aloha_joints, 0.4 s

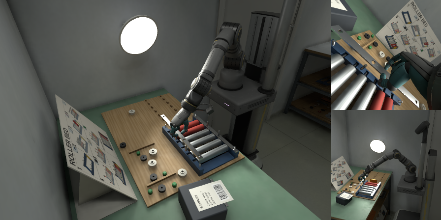R joints -34 39 -4 83 -34 29 57, 571 255 96, 1 0 -100, 100 0 1, 6, tips 15 25 91, 16 50 92, 5 37 53. Torso joints 476. Base. Camera 902 799 647, -37 -74 -55, -88 47 -4
[-0.590, 0.677, -0.073, 1.455, -0.586, 0.511, 0.988, 0.07, 0.015, 0.025, 0.091, 0.016, 0.050, 0.092, 0.005, 0.037, 0.053, 0.476, 0.000, 0.000, 0.000]

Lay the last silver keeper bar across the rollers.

[-0.622, 0.702, -0.095, 1.464, -0.603, 0.490, 1.032, 0.00, 0.017, 0.042, 0.082, 0.019, 0.034, 0.081, 0.005, 0.038, 0.053, 0.476, 0.000, 0.000, 0.000]
